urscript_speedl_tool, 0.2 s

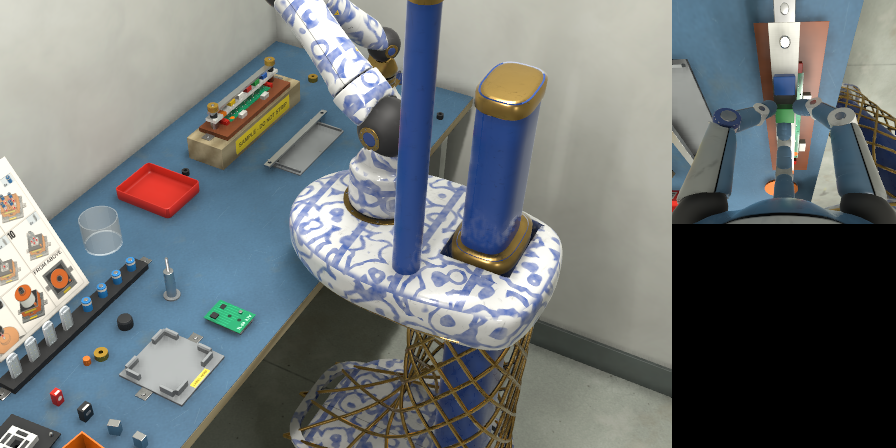R 108 1215 1761, 1 100 3, 49 2 -87, 20, tips 0 -18 147, 18 10 147, -13 8 146. Base. Camera 1275, 0 64 77, 100 0 0

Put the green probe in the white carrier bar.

speedl(in_tool([0.000, 0.001, 0.002, 0.00, 0.00, 0.00]), a=5)
rq_move(246)
set_thumb([0.000, 0.000, 0.000])
set_index([0.000, 0.000, 0.000])
set_middle([0.000, 0.000, 0.000])
set_base([0.000, 0.000, 0.00])
